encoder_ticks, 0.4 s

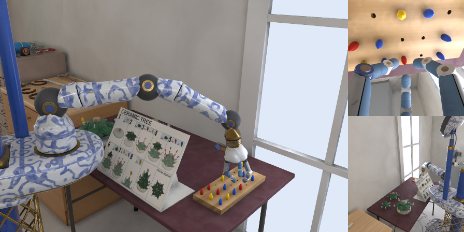R joints 11 77 -25 44 30 51 -22, 708 -236 815, 20 -8 -98, 97 -15 21, 30, tips 0 -23 146, 20 12 146, -20 11 147. Torso joints 572. Base. Camera 30 -1147 1514, 37 85 -37, 92 -39 1
2172,2922,1761,2548,2391,2631,1794,30,0,-23,146,20,12,146,-20,11,147,572,0,0,2048

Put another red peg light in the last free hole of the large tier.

2185,2944,1762,2515,2392,2632,1797,30,0,-23,146,20,11,146,-20,11,147,572,0,0,2048
